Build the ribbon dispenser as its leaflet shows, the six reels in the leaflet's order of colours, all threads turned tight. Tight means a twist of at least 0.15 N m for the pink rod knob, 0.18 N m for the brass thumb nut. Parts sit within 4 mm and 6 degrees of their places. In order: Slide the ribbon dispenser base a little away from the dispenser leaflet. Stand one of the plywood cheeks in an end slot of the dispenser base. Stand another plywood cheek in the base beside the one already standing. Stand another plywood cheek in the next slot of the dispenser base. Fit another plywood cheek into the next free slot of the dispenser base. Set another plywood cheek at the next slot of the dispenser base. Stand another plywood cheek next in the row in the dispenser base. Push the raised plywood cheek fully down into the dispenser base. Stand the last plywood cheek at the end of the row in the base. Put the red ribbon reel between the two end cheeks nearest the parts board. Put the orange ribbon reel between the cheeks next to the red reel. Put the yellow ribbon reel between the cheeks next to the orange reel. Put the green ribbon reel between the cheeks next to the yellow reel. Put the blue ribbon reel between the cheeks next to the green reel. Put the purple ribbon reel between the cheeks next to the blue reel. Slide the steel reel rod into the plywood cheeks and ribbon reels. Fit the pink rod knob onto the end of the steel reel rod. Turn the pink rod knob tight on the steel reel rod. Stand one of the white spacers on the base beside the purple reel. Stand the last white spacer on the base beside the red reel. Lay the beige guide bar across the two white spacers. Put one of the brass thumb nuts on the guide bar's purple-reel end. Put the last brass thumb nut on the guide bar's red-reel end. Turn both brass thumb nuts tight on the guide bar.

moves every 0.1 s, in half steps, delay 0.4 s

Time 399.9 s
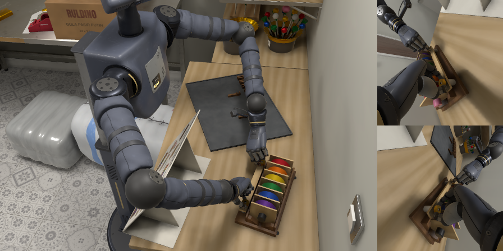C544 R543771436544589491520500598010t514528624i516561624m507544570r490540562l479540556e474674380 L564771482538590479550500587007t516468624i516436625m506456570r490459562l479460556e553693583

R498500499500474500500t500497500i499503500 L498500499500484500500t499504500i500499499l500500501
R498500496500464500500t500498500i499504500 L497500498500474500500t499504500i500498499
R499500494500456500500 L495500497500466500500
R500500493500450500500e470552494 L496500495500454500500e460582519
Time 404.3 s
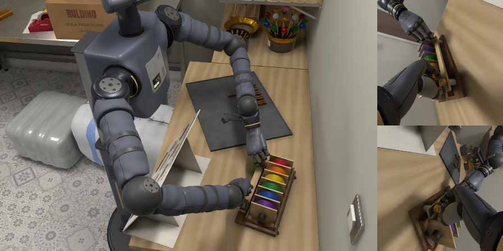C544 R543771436544590500498501600010t514528624i516561624m506544571r490540563l479539557e470680379 L563771481542590489526499596008t516469624i515435625m506456572r490460563l479461557e545709586

R499498502499494502500t500499500i500502500m500500502 L499500502500496500500t500501500i500498500r500500502l500500502
R497498501499470502500t500497500i499503500 L498500499500482500500t500503500i500498500
R499500494497450501500t501498499i500504500r500500501l500500501e437574476 L495500497500466500500t500504500i500498500e471558517
R498500489498434499500e450574488 L496500495500450500500e453590516
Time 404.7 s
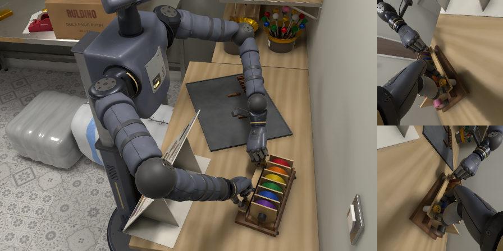C544 R543771436543589486532499595010t514528624i516562625m506544568r490540560l479540554e480667382 L564771481538590478549500587009t516469624i516435625m506456569r490460561l479461555e552694583

R498500492500430500500t501501500i500498501m500500505r500500504l500500504e484554501 L501500496500438500500t499500500i500504500m500501503r500499504l500500503
R501500496502434501500t500500501i499499501 L502500497500432500500t499500500
R503500499502450501500t500500501i499498501 L502498497498442499500m500500502
R501500498500476500500t501502500i500498500m500500501 Lt501496499i500504499r499500500
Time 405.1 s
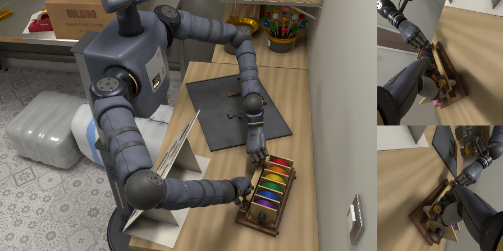C544 R543771436544590496506501600016t514524624i516565624m506544570r490540562l479539556e473674379 L563771481541590486534500594014t515473624i515432625m506456572r491460563l479461557e550699585

R500500500500504500500t501511498i501491498m500500498r500500499l500500499 L503498502501504498500t501488497i501512496m500500498r499500498l500500498
R499498504500532500500t502519495i503483494m500500497r500500497l500500497e482486490 L501500506501538498500t502480494i503520493m500500497r500500497
R498500506500552500500t502524493i504477491m500500497l501500497 L500500507500558500500t502480493i503521492m500500497r500500497l501500497
R500500507500564500500m500500497r500500497 L500500507500564500500i503521493m500500497r500500497l501499497
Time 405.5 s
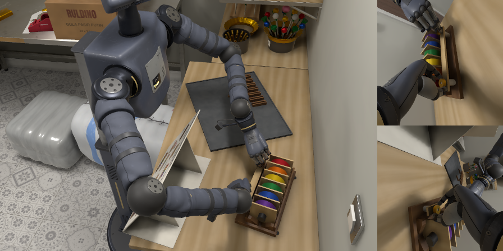C544 R543771436542589515466500594015t515524625i515564626m506544574r490540566l479539560e473683381 L563771481543590503492501600013t515473624i516434626m506457574r491460566l479461560e540716583

R500500507500568500500m500500497r500500497l501501497e518442498 L501500506500560500500t501481494i503521492m500500497r500500497e552406495
R502498508501562498500t503516496i502487496m500500497 L502498504499548502500t501482494m500500497r500500497l500500498
R504498505501550498500t503514496i501490496m500500497r500500497 L505498503499532502500t501481494i503519493m500500497r500500497l500500498
R502498501500528500500t503517496i501488496m500500497r500500497l500500498e544456521 L505498503
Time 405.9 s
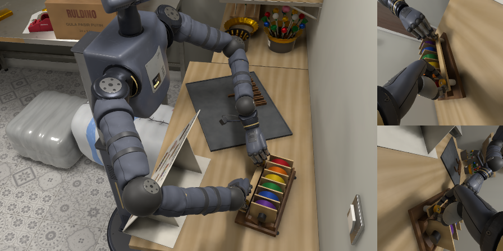C544 R542771436544590504491500600010t514527624i516561625m506544572r490540563l479539557e471681379 L563771481543590492520500598007t516468623i515436625m506456571r490460563l479461557e544710585

Rt503519494i502485494m500500497l500500498 L504498501500506500500m500500497r500499497l500499498
R499498497500502500500t502516495i502487495m500500497r499501498l500500498 L503498499
Rt501509498i501492498m500500497l500501498 Li504521492m500500497l500499498
Rt501506498i501494498r500501499l500501499 Lt500487496i503515495
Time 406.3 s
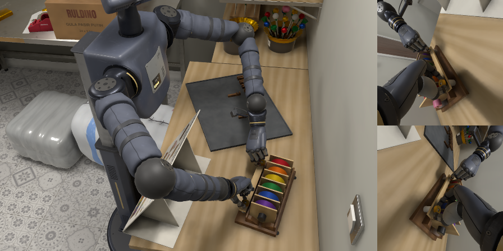C544 R542771436543589486531500595010t515527624i516560625m507544568r491540560l479540554e480667382 L563771482538590479549500587007t516469623i515437625m506456568r490460560l479460554e552694583

R502498501t500501500i500497499m500500501r501500500l500500501 L503498499498498499500t500496499i501504499m500500501l500500501
R502500501500494500500t500499500i500499499r501499501 L501500498498496499500t500501500i499499500r500500501
R500500500500476500500t500498500i500501500r500499501 L501500498500486500500t500502500i499498500
R499500497500458500500t500497500i500503500m500500501 L498500496502474501500t500503500i499497500
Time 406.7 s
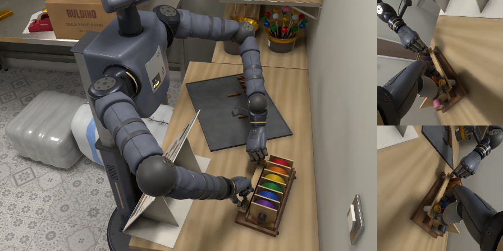C544 R542771436542590486533500594010t515529624i515562625m507544564r490541557l479540552e481666383 L563771482538590479550500587007t516468623i516436625m507456564r490459557l478459552e553693583

R498500492498440499500t499497499i500506500m500500501e440578481 L496500495500458500500t500503500i500497500e460578516
R501500488498430499500t499501500i500498501m499500509r499500508l500499507 L499500494500442500500t499497501i500499500m500500509r500501508l501502506
R499500494500430500500t499507499i500495499m499500508r499500507l500499506 L501502498500432500500t499495499i500505499m500500508r500501507
R501500498502442501500t501515497i502486496m500500504r500501504l500500503 L502498497498436499500t500487497i501514497m500500504r500500504l501501503
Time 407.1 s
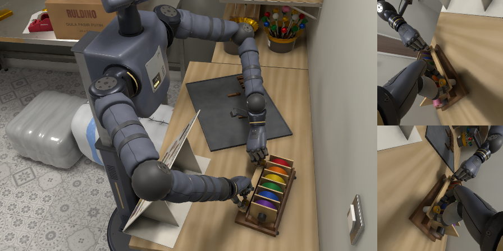C544 R543771437543590490522500598014t516525624i516563625m507544565r491540558l479540553e478669381 L563771482539590481544500590010t516470624i515433625m507456566r490459558l478459553e552694584

R501500498501466503500t500505500i500499499m500500502r500501502l500500502 L499498497499460497500t502481493i503521493m500500497r500499498l500499498
R500500500499492502500t500505499i501494499l501500501 L499500497501490498500t502481493i503522492r500500497l501500497
R498500503500522500500t501513497i502485496m500500498r500500499l501500499e492490494 L499500502501526498500t502481493m500500497r500500497l501500497
R498500506500546500500t501521493i503477491r500500497 L498500506500552500500t502480493i503520493m500500497r500500497l501499498
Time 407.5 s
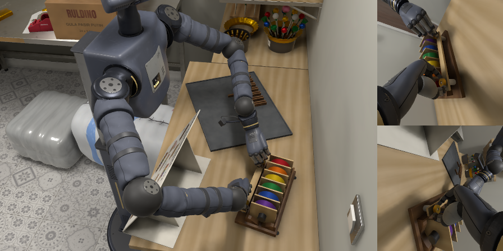C544 R543771436544589511474501597012t515526624i515563625m506544573r490540565l478539558e471682380 L563771481543590499503500600009t515469624i515433625m507457573r490460565l479461558e543711585

R498500506500560500500t502521493m500500497l501500497 L498500506499562502500m500500497l500500498
R500500507500568500500t503523493i504479492m500500497r500500497l501500497e505454493 L498500506499562502500m500500497r500500497l500500498e550410501
R502500508501564498500m500500497r500500497 L499498504499552502500
R500498507503554499500t505523493m500500497l500500498e571416524 L501498503499538502500m500500497r499499498l500499498
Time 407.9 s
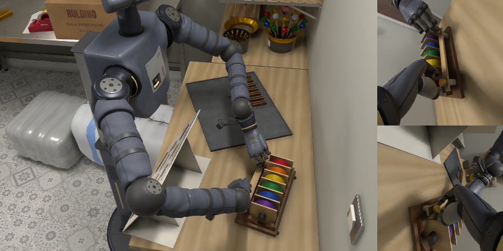C544 R543771436543590511476500597010t515528624i516562625m506544572r490540565l479539558e472683380 L563771481544590498505499600007t515468623i515435624m507457569r491460561l479461555e541715584

R499498502501536498500i502481493m500500497r500500497l500500498 L501498503500522500500
R498500499500518500500t507524492m500500497l500500498
Lm500499499r500499499l500499499
Rm500500497r500501498l500501498
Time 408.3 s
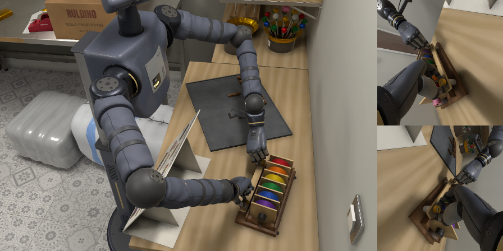C544 R543771436544589491521500598010t513527624i517560625m506544569r490540561l479539555e474673380 L564771481539590481544500590008t515469624i515435625m507457566r491460558l479460553e550698585

Rt505520494i503481493 Lt501482494i503519494r500499499
Rt502509498i501491497m500500499r500500499l500501500 Lt500492498i501509498
R499500502500498500500t499499500i500499500m500500502r500499501l500499501 L499498502500498500500t500501500i500499500m500501500r500501501l500501501
R499502502500484500500t500498500i500501500m500500502l500499501 L497500501500490500500t500502500i500498500r500501501
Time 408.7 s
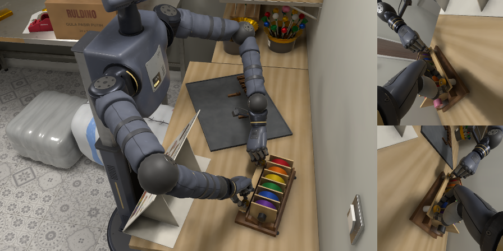C544 R543771436542590486533499594009t514528624i515561625m506544565r490540558l479539553e482665383 L564771482538590478550500587008t516468624i515435625m507456563r490459557l478459552e552693583

R500502500500466500500t500497500i500503500e440564474 L496500499500480500500t500503500i500497500
R497502493497446501500t500498500i500504500e434580476 L495500497500466500500
R500498490498432499500t501499500i500505500m500500505r500500504l501500503 L496500495500448500500i500500501m500500503r500500502l501500502e455588513
R501496491500430500500t502505499i500496499m500500509r499500508l501500507 L501498496500436500500t500499500i500504500m499500511r500501509l501501507
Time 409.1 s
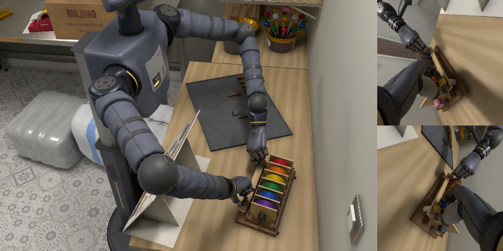C544 R543771436542590487531499595012t513526624i515562626m507544565r491540558l478540553e482665383 L564771482539590479548500588010t516469624i515433625m507456563r490459557l478459552e552693583

R501498496502434501500t502512498i501487497m500500506r499501505l500500505 L502500497500432500500t500501500
R503500499500454500500t501505500i500496500m500500504r500501504l500500504 L502498497498448499500i501506500r500500506
Rt500503500i500499500e517498507 Lt500498500i501505499r500499501
R499500504500510500500t500511497i502490496m500500499r500500499l500500499 L503500502501512498500t501490498i502512497m500500498r500499498l500500499
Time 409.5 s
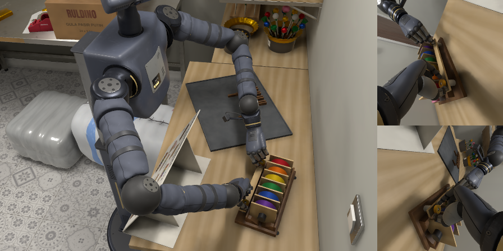C544 R542771436545589503491501600016t514524624i515566626m507544568r491540560l479539554e470679379 L563771481542590491521500598013t515472624i515431626m507457565r490459559l478460553e547704586

R498500506500536500500t501520494i503481493m500500497r500500497l501500497 L503502507501544498500t501482495i502519493m500500497r500500497l500500497
R498500506500556500500t502522493i504480492 L500502510500558500500t502480494i503522492m500500497r500500497
R500500507500564500500t503523493m500500497r500500497l501501497e488466489 L502500508500560500500t501481494i503522492m500500497r500500497l501499497
R500500510500566500500m500500497r500500497 L503500507500556500500m500500497r500500497
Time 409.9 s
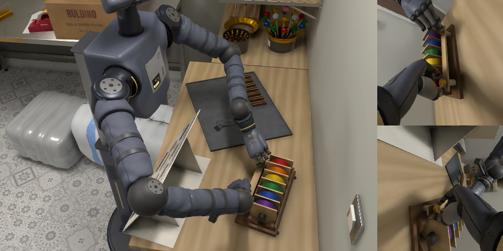C544 R543771435542589515466501594011t515527624i515563625m507543574r490540566l479539560e473683381 L563771481543590503493500600011t515471624i516434626m506457574r490460566l479461559e540717583

R499500512503558499500m500500497l500500498 L505500506499546502500m500500497r500500497l501499498
R498498506503546499500t503515496i500488496m500500499l500500499e568424527 L507500505499532502500t500487496i502513496m500500499r500500499l500500499e520460492
R499498502500526500500t501504499i499498499m500500501r500500501l500500501 L505498503t500497499i500503499m500500501r500500501l500500501e513474492
R499500502499502502500t501500500i500502500m500500502 L503498502500500500500t500501500i500498500m500500502e505490496
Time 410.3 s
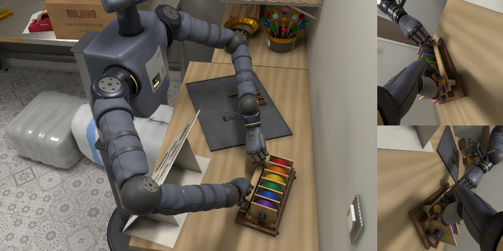C544 R543771436545589497506501600010t513528624i518561625m507544570r490540562l479540556e470679379 L563771481542590487532499595006t516468624i515437625m506457570r490459562l479460556e546705586

R499500502500476500500t501498500i501503500 L501500498500486500500t500502500i500498500e496508502
R498500496500456500500t501498500i501504501 L498500496500472500500t500504500i500498500
R497500491497438501500e444576483 L496500495500456500500t500504500i500498500e458580515
R499500487497430501500t502503500i498499501m499500505r500500504l500499504e478556500 L499500497500442500500t499497501i499500500m500500504r500500504l500501504
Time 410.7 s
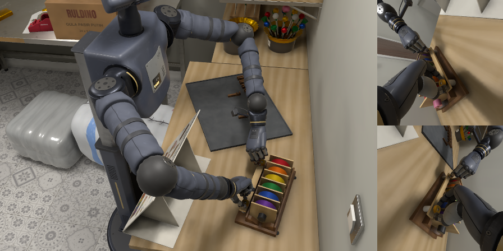C544 R543771436542589486532500595011t512526624i517561625m507544569r490540561l479540555e481666383 L563771482538590479549500587007t516468624i515435625m506457569r490460561l479460555e551695584

R502498497500432500500e512536511 L504500498498434499500t499492499i501509498m500500503r500500503l500501503
R503498499502444501500i498496500 L503498495499436497500t499498500i500504500m500500504r500500503l500501503
R501500498500468500500t501509499i500494498m500501500 L502500497499460497500t500497499i501506499m500500501
R500500500500494500500t501517496i502487495m500500497r500500498l500500498 L502500501499494497500t502489497i502513497m500500498r500500499l500500499
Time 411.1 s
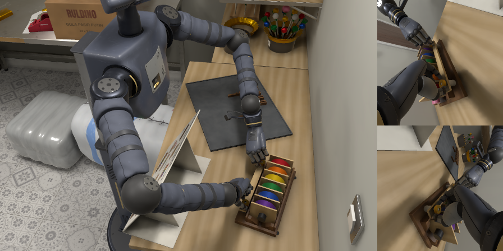C544 R542771436544590500497501600016t513523624i518565625m507544570r490540562l479540556e471678379 L563771481541590489526500596013t516472624i515432625m506457570r490460562l479460556e548703586

R499500504500524500500t501522494i503482493r500500497l501500497 L499500504500530500500t502480493i503521493m500500497r500500497l501500497
R500500507500548500500t501520494i503482493m500500497e481484489 L500500507502554501500t502479492i503521492m500500497
R500500507500562500500t501520494i502482494m500500497r500500497l501501497 L500500507500562500500t502479492i503522492m500500497r500500497l501499497
R502500508500568500500t502523492i502481492m500500497r500500497 L498500506499562502500m500500497r500500497
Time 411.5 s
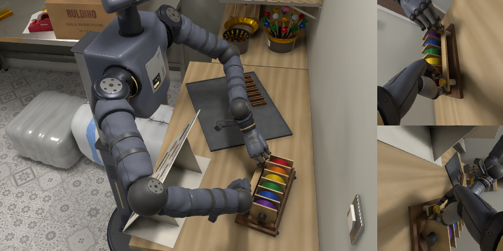C544 R542771435542589515465501594012t516526625i516562625m506544574r490540566l479539560e473683381 L563771481544590504491500600009t515469624i515434626m506457574r490460565l479461559e539718583

R500500510501564498500t503523492i503480492m500500497l500500498 L499500504499550502500t502480493m500500497l500500498
R503498509504554498500t503520494i503483494r500500498l500500498e574414526 L501500503499536502500t502482494i503519494r500500498l500500498e519464494
R502496501503534499500t501509498i501493498m501500500r499500500l500500499e556442524 L501498503500520500500t500492498i501508498m499500500r499500500l500500499e516468491
R500498500499512502500t500501500i499502500m500500502r500500501l500500501 Lt499500500i500499500m500500502r500500501l500500501
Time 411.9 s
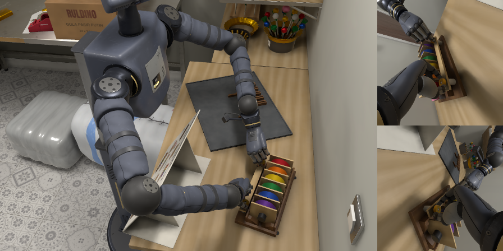C544 R542771436544590499500501600010t515528624i516561625m506544570r490540562l479539556e470680379 L563771482542590488528499596007t516467623i515434625m506457570r491460562l479460556e545708586

R500500500498486499500t500499500i499503500 L497500501500492500500t500502500i500498500
R498500499498464499500t500498500i499504500e439560473 L495500497500480500500t500503500i500498500
R498500492497444501500t500498499i500505500e431582477 L495500494502462501500t500504500i500497500e468564512
R500500490499430502500t500504500i499501501m500499504r499500505l500500504 L498500496502446501500t500501500i500502500m500500505r499500505l500501504e450590509
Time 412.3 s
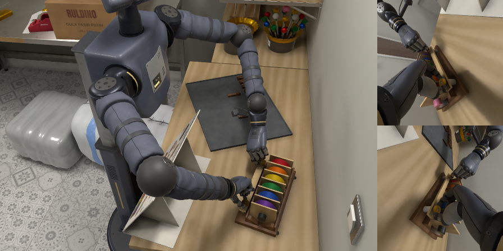C544 R543771436542590486532499595011t514527625i516561625m507544568r490540560l479540554e481666383 L564771482539590479549500587008t516468624i515433625m506457568r490460560l479460554e550697585

R501500491502430501500t500507499i500498500 L502500497500434500500t500500501i500506500
R502500497502436501500t501514498i501490498m500500501r500500502l500500502e520526514 L505498496498432499500t500501501i500506500l500500504
R503498499500458500500t502520494i503482494m500500497r500500497l500500498 L502498497498450499500t500499500i500502499
Rt502524492i504479492r500500497l501500497 L503498499499478497500t500493498i501507498m500500499r500500499l501500500
